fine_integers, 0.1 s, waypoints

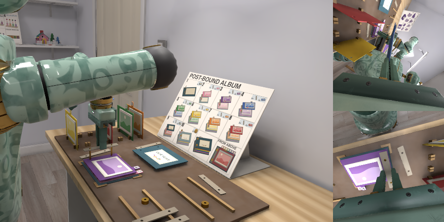R 397 57 68, 1 1 -100, -1 100 1, 17. L 422 322 220, -20 -95 -25, 19 -29 94, 1. Camera 111 -741 401, 53 81 -25, 84 -54 5
39680,5727,6765,-81,31343,140,1687,42247,32204,21995,18349,378,-3278,123

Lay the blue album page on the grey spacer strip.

39709,5766,5279,86,31343,147,0,42223,32226,21970,18378,306,-3249,27
